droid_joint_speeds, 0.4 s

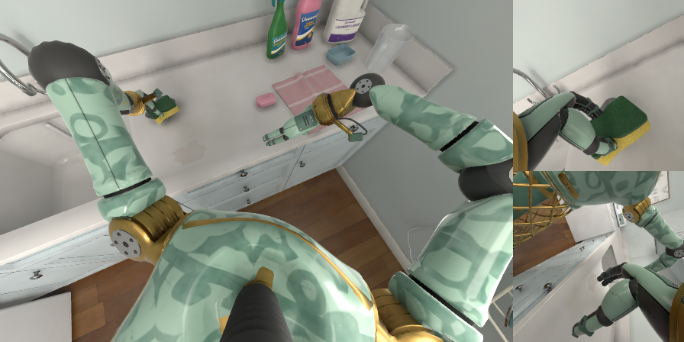R joints 114 18 68 82 -22 -55 -105, 382 54 181, 26 35 -90, -73 69 6, 76, tips 13 -5 104, 18 84 105, 3 84 105. L joints 136 33 -41 93 133 -16 -108, 394 516 89, 31 -7 -95, -46 -88 -8, 44, tips 13 -11 105, 18 -67 105, 4 -68 105. Torso joints 761. Camera 112 25 563, 36 14 -92, 36 -93 0

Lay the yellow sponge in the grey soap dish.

[0.00, 0.00, 0.00, 0.01, 0.00, 0.00, 0.00, 0.05, 0.000, 0.000, 0.000, 0.000, 0.000, 0.000, 0.000, 0.000, 0.000, -0.40, -0.12, 0.12, -0.57, 0.41, 0.65, 0.46, 0.63, 0.000, 0.007, 0.001, 0.000, -0.003, 0.000, 0.000, 0.000, 0.000, 0.000]
